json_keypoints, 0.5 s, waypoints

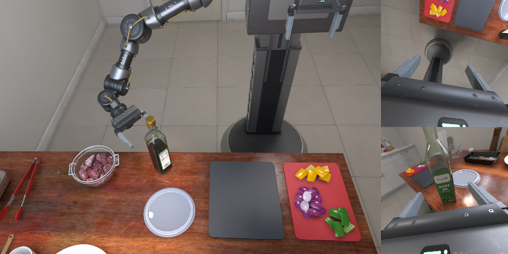R 474 -576 140, 64 73 -26, 75 -66 0, 110. L 386 -29 494, 0 0 -100, 0 -100 0, 110. Camera 1135 -288 963, -65 -10 -76, -6 100 -8
{"right": {"points": [397.2, -663.3, 170.5, 424.8, -533.2, 139.9, 522.5, -619.0, 139.8]}, "left": {"points": [385.7, -29.5, 614.1, 385.7, -94.4, 494.0, 385.6, 35.6, 494.1]}}

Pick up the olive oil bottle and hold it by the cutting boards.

{"right": {"points": [449.5, -600.7, 153.0, 485.1, -478.0, 121.7, 566.4, -549.1, 121.7]}, "left": {"points": [386.0, -29.2, 614.0, 386.0, -94.2, 494.0, 385.9, 35.8, 494.0]}}
